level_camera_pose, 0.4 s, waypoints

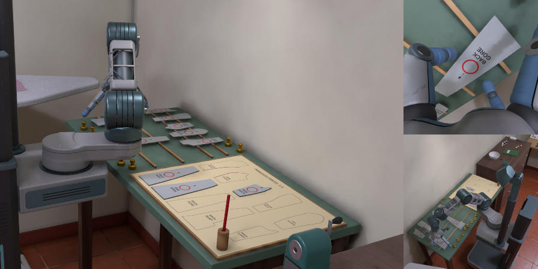R -273 746 2127, 0 100 0, -53 0 85, 71, tips 0 -45 158, 124 0 138, 0 45 157, -124 0 138. Base. Camera 770, 2 35 93, 100 -7 0
R432686782500600500447500585071t500500500i500500500m500500500r500500500 B500500500

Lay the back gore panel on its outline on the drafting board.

R432690782500600500447500585071t500500499
